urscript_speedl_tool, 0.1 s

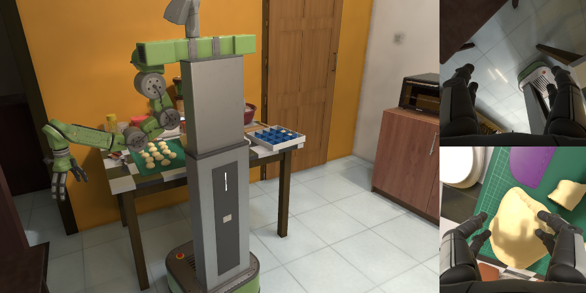R -89 659 1839, 1 100 0, -58 1 -81, 85, tips 19 -51 147, 18 50 147, -18 50 147, -18 -50 147. L -644 616 1091, 0 100 0, 21 0 98, 126, tips 18 74 147, 18 -74 147, -18 -74 147, -18 74 147. Base. Camera 754, -2 39 92, 100 4 0

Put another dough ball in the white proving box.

speedl(in_tool([-0.138, 0.251, 0.002, 0.00, 0.00, -0.22]), a=5) # right
rq_move(83) # right
set_thumb([0.000, 0.000, 0.000]) # right
set_index([0.000, 0.000, 0.000]) # right
set_middle([0.000, 0.000, 0.000]) # right
set_ring([0.000, 0.000, 0.000]) # right
speedl(in_tool([0.000, 0.000, 0.000, 0.00, 0.00, 0.00]), a=5) # left
rq_move(0) # left
set_thumb([0.000, 0.000, 0.000]) # left
set_index([0.000, 0.000, 0.000]) # left
set_middle([0.000, 0.000, 0.000]) # left
set_ring([0.000, 0.000, 0.000]) # left
set_base([0.000, 0.000, 0.00])
